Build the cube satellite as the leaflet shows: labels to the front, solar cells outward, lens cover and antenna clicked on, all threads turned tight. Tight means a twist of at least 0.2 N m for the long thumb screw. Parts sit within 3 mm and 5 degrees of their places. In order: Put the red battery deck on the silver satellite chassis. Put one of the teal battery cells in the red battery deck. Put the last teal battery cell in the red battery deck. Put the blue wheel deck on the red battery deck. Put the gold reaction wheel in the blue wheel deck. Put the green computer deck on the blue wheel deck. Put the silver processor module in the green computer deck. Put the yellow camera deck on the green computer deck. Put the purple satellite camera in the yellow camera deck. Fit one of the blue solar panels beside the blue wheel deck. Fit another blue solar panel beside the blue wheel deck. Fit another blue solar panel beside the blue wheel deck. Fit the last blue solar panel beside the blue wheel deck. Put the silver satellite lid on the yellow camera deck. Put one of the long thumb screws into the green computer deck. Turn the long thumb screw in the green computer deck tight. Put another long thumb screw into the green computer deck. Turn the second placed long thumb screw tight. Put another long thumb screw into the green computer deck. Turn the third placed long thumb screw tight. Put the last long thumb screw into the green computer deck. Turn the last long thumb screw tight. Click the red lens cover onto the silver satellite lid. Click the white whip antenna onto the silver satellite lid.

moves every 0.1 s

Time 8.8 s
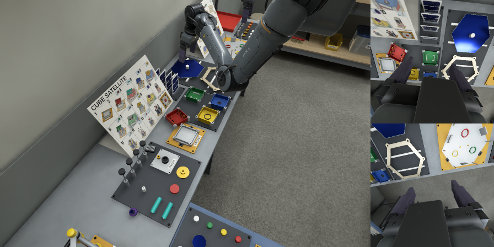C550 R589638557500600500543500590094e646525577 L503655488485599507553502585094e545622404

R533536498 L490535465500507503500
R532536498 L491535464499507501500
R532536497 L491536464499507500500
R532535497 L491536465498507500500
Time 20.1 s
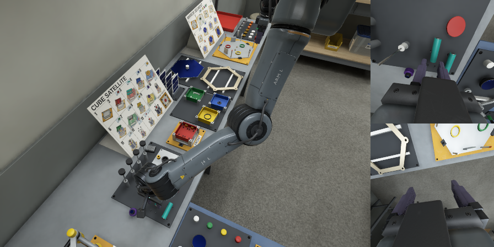C550 R612664555500600500543500590094e649532577 L473708325499600500590500457030e544611343

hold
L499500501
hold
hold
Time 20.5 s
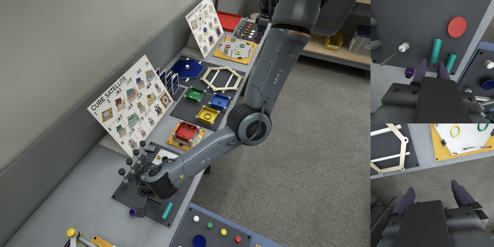C550 R612664555500600500543500590094e649532577 L473708325499600500590500457030e544611343

L504500507
L508500513
L511501515500500499500
L508500512
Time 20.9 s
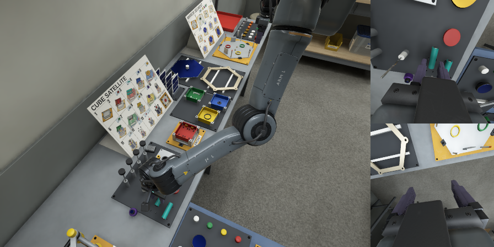C550 R613664555500600500543500590094e649532577 L476708331500600500590500457030e548613345

L504499507
hold
hold
hold
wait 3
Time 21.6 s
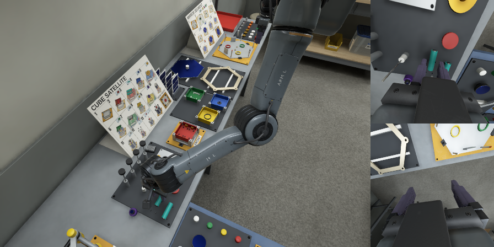C550 R612664555500600500543500590094e649532577 L477707332500600500590500457030e549614345

L500507500
L500513500
L500514500
L500513499
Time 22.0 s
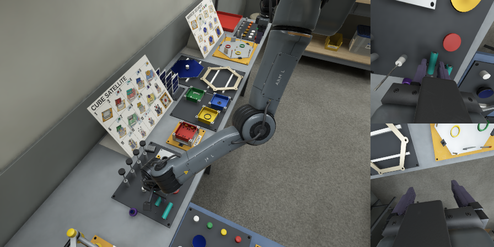C550 R612664555500600500543500590094e649532577 L477712332500600500590500457030e548614346

L500508499
hold
hold
L500500500500501500470
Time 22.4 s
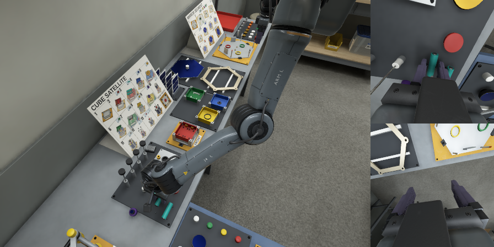C550 R612664555500600500543500590094e649532577 L477714331500600500590500457030e547613346

hold
hold
hold
hold
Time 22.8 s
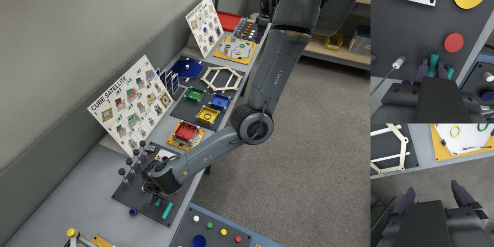C550 R612664555500600500543500590094e649532577 L476714331500600500590500456025e547613346

hold
hold
hold
L501500500500500500510
L501500500500500500505
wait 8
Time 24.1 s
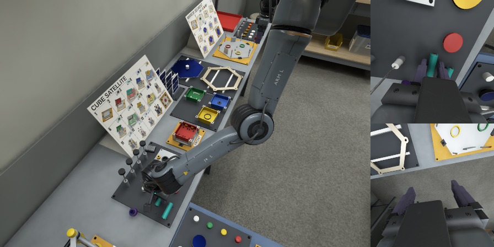C550 R613664555500600500543500590094e649532577 L477714331500600500590500456030e547613346

hold
hold
hold
L500491501
L500482501
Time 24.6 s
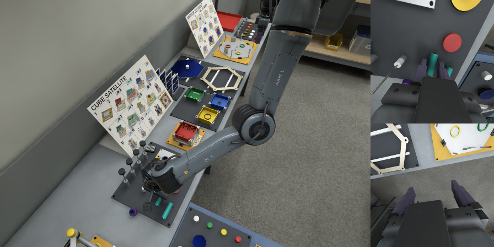C550 R612664555500600500543500590094e649532577 L477711332500600500590500456030e548614345

L500484499e507502501
L500491499
hold
L500499500
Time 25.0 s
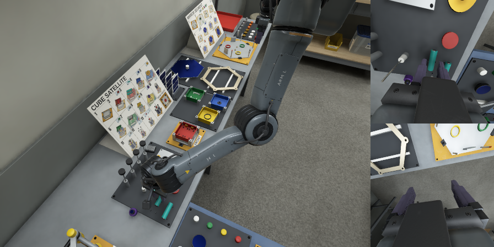C550 R612664555500600500543500590094e649532577 L477708331500600500590500456030e550614345

hold
hold
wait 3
L499506500
L500512500499499501500
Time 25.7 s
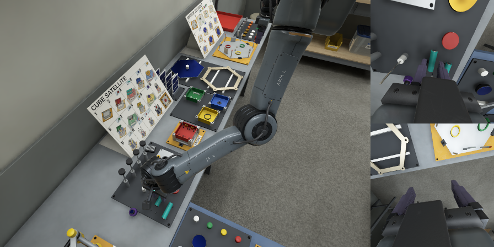C550 R612664555500600500543500590094e649532577 L476709331500600500590500457030e549614346

L500514500
L501514500500500500500
L499508499
hold
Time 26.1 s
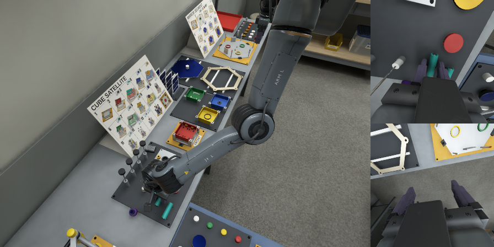C550 R612664555500600500543500590094e649532577 L477714331500600499590500457030e548614346

hold
L500500500500500500470
hold
hold
hold
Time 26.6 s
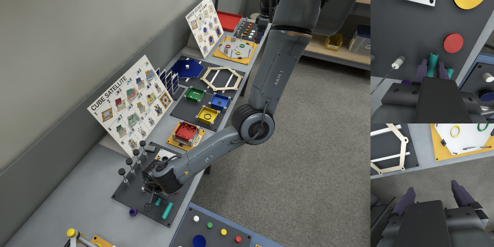C550 R612664555500600500543500590094e649532577 L476714332499600499590500457024e547614346

hold
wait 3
L501499500500500500510
L501499500500500500505
hold
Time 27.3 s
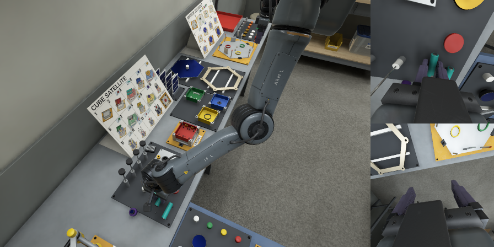C550 R612664555500600500543500590094e649532577 L476714332500600499590500457025e547614346

hold
hold
hold
hold
hold
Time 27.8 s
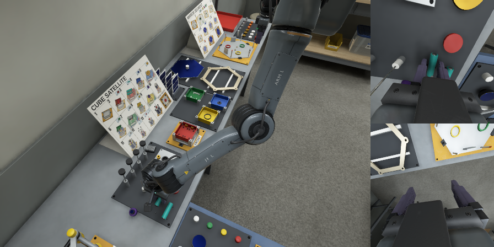C550 R612664555500600500543500590094e649532577 L477714331500600499590500457030e548614346

L499491500
L500483500
L501485499
L501491500500500500500
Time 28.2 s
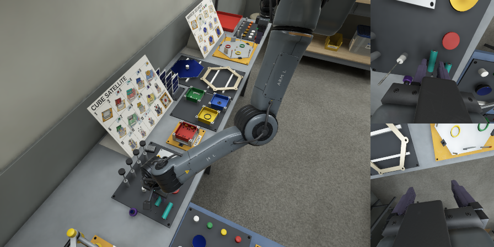C550 R612664555500600500543500590094e649532577 L477709331500600499590500457030e550614345

hold
hold
L500500500
hold
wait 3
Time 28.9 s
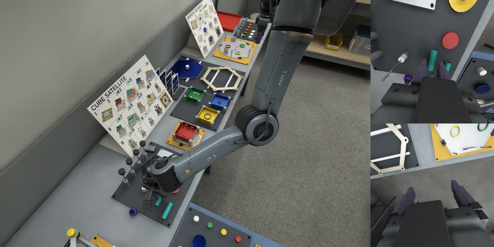C550 R612664555500600500543500590094e649532577 L477707331500600499590500457030e550614345

L500506500
L500512500
L500514501
L500513500
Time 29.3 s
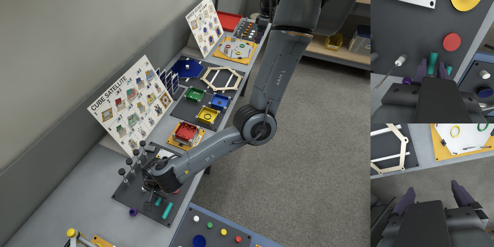C550 R612664555500600500543500590094e649532577 L477712332500600499590500457030e548614345

L500508499
hold
L499500500
L500500501500500500470
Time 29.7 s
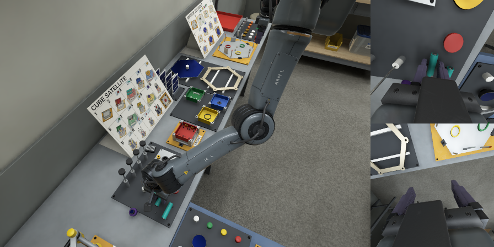C550 R612664555500600500543500590094e649532577 L477714331500600499590500457030e547614346

hold
L500500500
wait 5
L501500499
hold
hold
L501500499500500500510
L501500499500500500505
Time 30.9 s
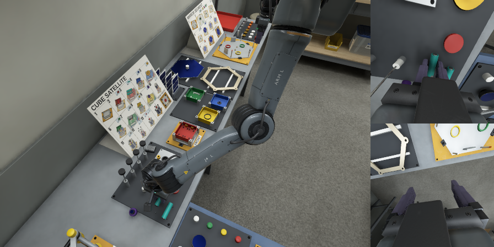C550 R612664555500600500543500590094e649532577 L476714332499600499590500457025e547614346

hold
hold
hold
hold
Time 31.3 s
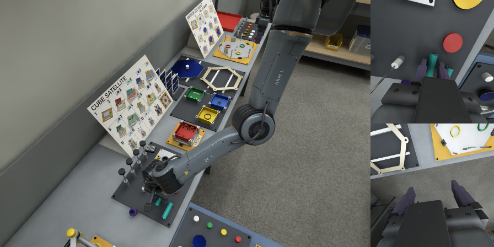C550 R612664555500600500543500590094e649532577 L477714331500600499590500457030e548614345

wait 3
L500499500
L500498500
hold
hold
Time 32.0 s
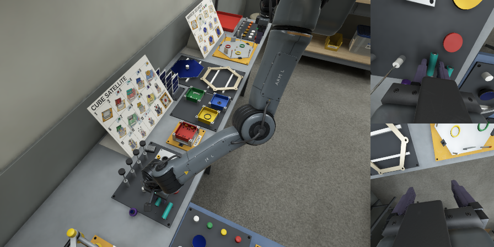C550 R612664555500600500543500590094e649532577 L477713331499600499590500457030e548614345

L500500500500500500470
L500500500
hold
hold
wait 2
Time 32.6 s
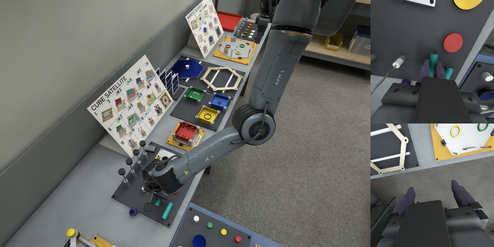C550 R612664555500600500543500590094e649532577 L477713331499600499590500457017e548614345

hold
hold
L502487505e508504503
L504476513
L507479527
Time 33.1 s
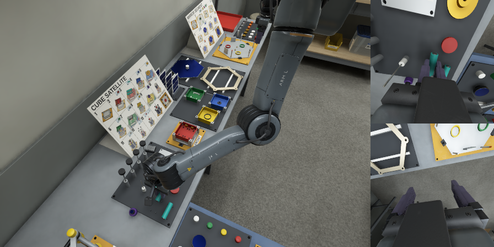C550 R612664555500600500543500590094e649532577 L478707335499600499590500457017e552615346

L510487540
L513492548
L513493548e518513525
L512493547e516512526
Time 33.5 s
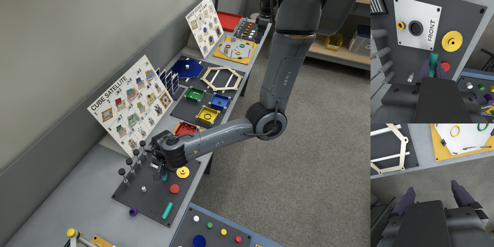C550 R613664555500600500543500590094e649532577 L484703356499600499590500457017e561620355

L512494547e515510525
L513494547
L513494547
L512494547
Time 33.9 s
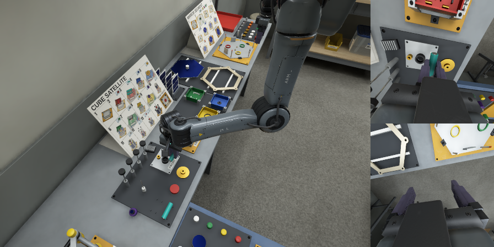C550 R612664555500600500543500590094e649532577 L490700377499600499590500457017e568624365

L512494547
L512495547
L512496547
L512498547
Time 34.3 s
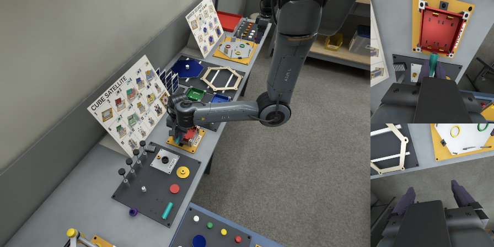C550 R612664555500600500543500590094e649532577 L495698398499600499590500457017e572626372

L512500545501500500500
L510503536
L507506525
L503504512
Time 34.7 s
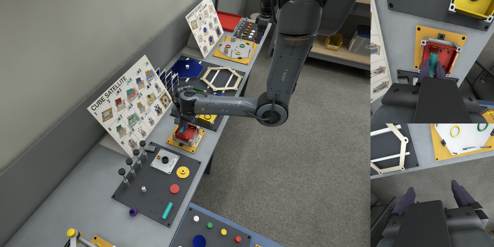C550 R612664555500600500543500590094e649532577 L499699412499600499590500457017e572626372

L501501503
hold
hold
L500500500
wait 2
L499504500499500500500
